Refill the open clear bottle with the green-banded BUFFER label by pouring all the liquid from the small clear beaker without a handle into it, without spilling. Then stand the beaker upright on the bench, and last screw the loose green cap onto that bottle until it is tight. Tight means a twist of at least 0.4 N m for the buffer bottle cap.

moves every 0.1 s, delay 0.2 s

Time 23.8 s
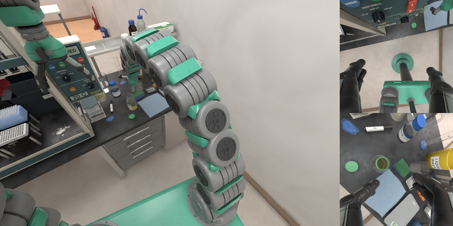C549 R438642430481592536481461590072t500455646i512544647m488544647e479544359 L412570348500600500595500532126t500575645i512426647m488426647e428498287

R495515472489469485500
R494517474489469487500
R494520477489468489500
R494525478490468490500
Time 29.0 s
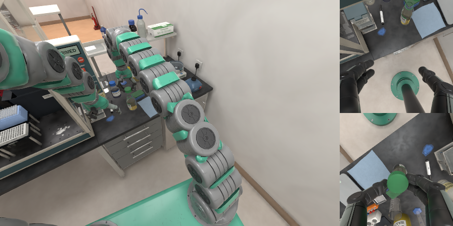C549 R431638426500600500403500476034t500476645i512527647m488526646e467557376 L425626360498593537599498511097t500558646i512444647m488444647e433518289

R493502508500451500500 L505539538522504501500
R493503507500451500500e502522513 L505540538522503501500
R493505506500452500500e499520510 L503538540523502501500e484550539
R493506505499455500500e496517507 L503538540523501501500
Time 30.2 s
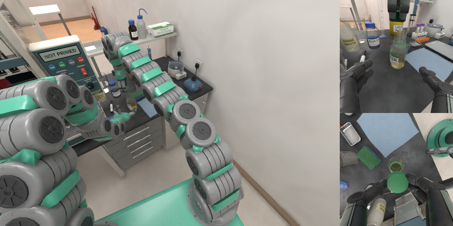C549 R425642431500600500509500400034t500476645i512527647m488526646e465571382 L427667405498534594600500502098t500558646i512443646m488443646e420580333

L494508509509514500500
L494505504506512499500
L496503503504508499500
L498501502502504500500
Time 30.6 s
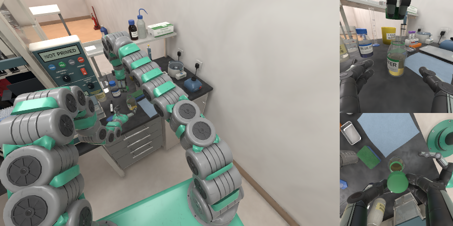C549 R425642431500600500509500400034t500476645i512527647m488526646e465571382 L425670410515521597599500485098t500558646i512443646m488443646e411592337

hold
L500500500500501500500
hold
hold
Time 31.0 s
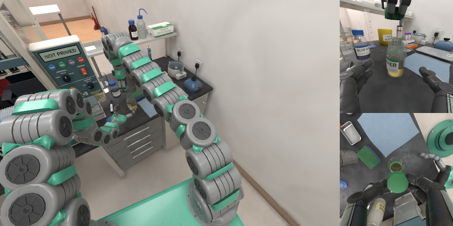C549 R425642431500600500509500400034t500476645i512527647m488526646e465571383 L424670410519519596598500481098t500558646i512443646m488443646e409594338

Rt500528488 L500502503
L501504508t500495500i500503500m500503500
L502505514t500493500i500506500m500506500
L504507519
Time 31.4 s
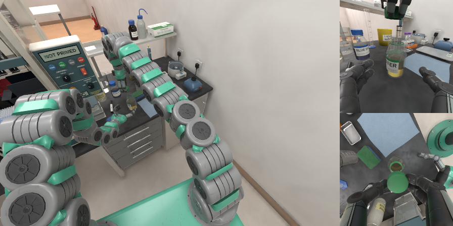C549 R425642431500600500509500400034t500476645i512527646m488526646e465571383 L424671412519519596598500481097t500558646i512444646m488444646e409594338

L505507525t500497500i500506500m500506500
L505506528i500506500m500506500
L504505526i500506500m500506500
L503504522t500498500i500506500m500506500
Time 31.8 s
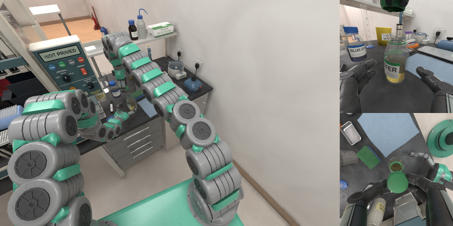C549 R425642431500600500509500400034t500476645i512527646m488526646e465571383 L426674422519519596598500480084t500552646i512451646m488451646e411598343

L503502517t500497500i500506500m500506500
L503502511t500496500i500505500m500505500
L501502505t500496500i500505500m500505500
Lt500496500i500505500m500505500
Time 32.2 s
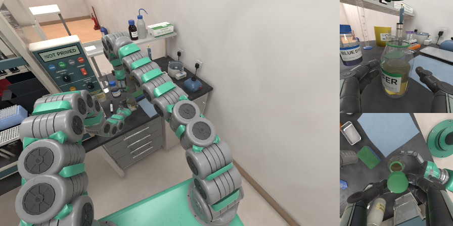C549 R425642431500600500509500400034t500476645i512527646m488526646e465571383 L428675429519519596598500481075t500550646i512457646m488457646e412600346

Lt500496500i500505500m500505500
Lt500496500i500505500m500505500
Lt500496500i500505500m500499500
Lt500495500i500505500m500498500
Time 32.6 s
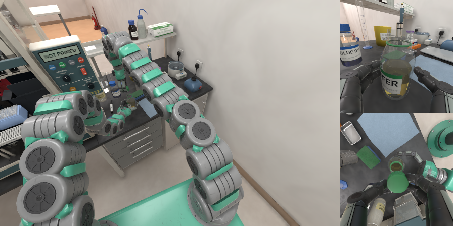C549 R425642431500600500509500400034t500476645i512527646m488526646e465571383 L428675429519519596598500481066t500545646i512462646m488462646e412600347

Lt500499500i500501500m500501500
Lt500488499i500509499m500510499
Lt500477496i500518497m500520497
Lt500468492i500525494m500525495
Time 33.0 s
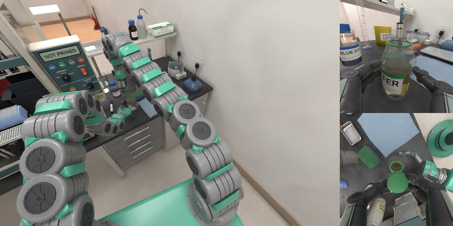C549 R425642431500600500509500400034t500476645i512527646m488526646e465571383 L428675429519519596598500481063t500543646i512463647m488462646e412600347

hold
Lt500467491i500526493m500525494
hold
R502502500 L500500500
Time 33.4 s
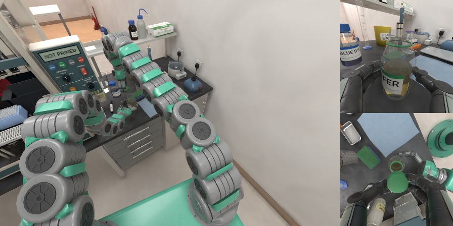C549 R425642431500600500509500400034t500476645i512527646m488526646e465571383 L428675429519519596598500481060t500541645i512465646m488464646e412600347

R504503501
R506506501
R507510502
R506515502
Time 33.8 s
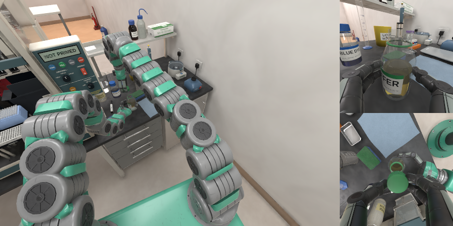C549 R426643431500600500509500400034t500476645i512527646m488526646e466570382 L428675429519519596598500481059t500541645i512465646m488464646e412600347

R505518501
R503518500
R502517500
R500514501t500527489i500474491m500475491
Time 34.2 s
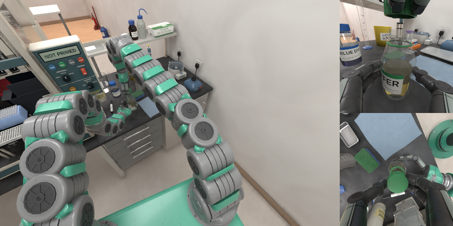C549 R428649431500600500509500400034t500476645i512527646m488526646e467570383 L428675429519519596598500481059t500541645i512465646m488464646e413600347

R500511500
R500508500
R500505500
R500503500
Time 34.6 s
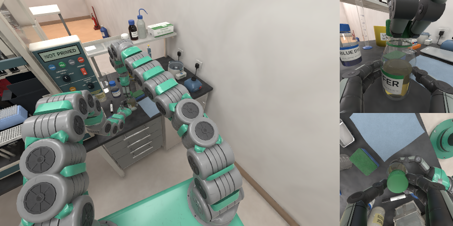C549 R428655432500600500509500400034t500475645i512527647m488526646e467573383 L428675429519519596598500481059t500541645i512465646m488464646e413600347

hold
hold
R500501501500505500500
R500501501500512500500
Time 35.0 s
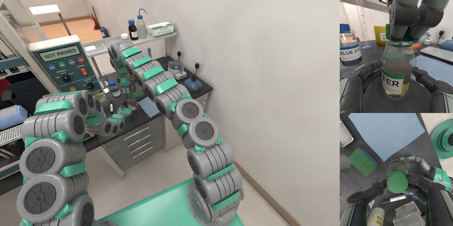C549 R428655432500600500509500400034t500475645i512527646m488526646e467573383 L428675429519519596598500481059t500541645i512465646m488464646e413600347

R501501500500522500500
R501501500501530500500
R501501500501538500500
R500501500500544500500
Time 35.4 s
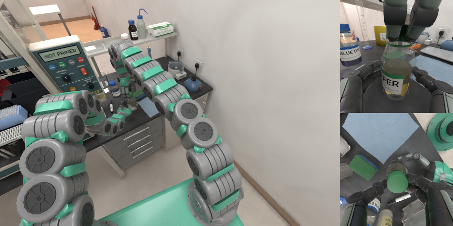C549 R428655432500600500481500402034t500475645i512527646m488526646e466572383 L428675429519519596598500481059t500541645i512465646m488464646e412600347

R501501500500547500500
R501501499500548499500
R500501499500549500500
R500501499501549500500
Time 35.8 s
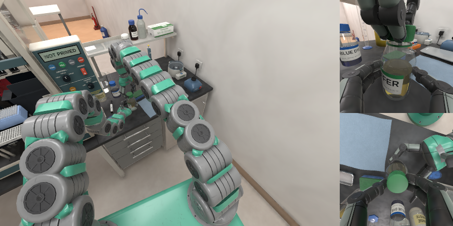C549 R429655432500600500425500433034t500475645i512527646m488526646e465571382 L428675429519519596598500481059t500541645i512465646m488464646e412600347

R500501499501549499500
R500501499500549499500
R500501499500549500500
R499501499500548500500
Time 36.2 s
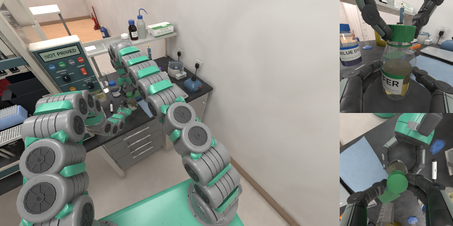C549 R429655431500600500400500497034t500475645i512526646m488525646e463571380 L428675429519519596598500481059t500541645i512465646m488464646e412600347

R499501499500548500500e493505494
R499501499500549500500
R499501498500549500500
R499501499500549500500
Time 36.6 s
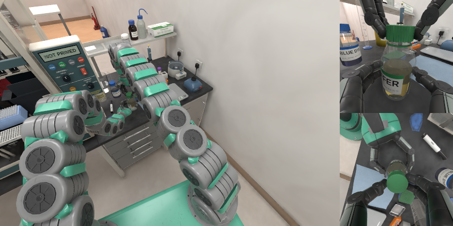C549 R429655431500600500416500554034t500475645i512526646m488525646e462571379 L428675429519519596598500481059t500541645i512464646m488464646e412600347

R498501499500548499500
R498501500500548499500
R498501500500549500500
R498502499500549500500e494509496
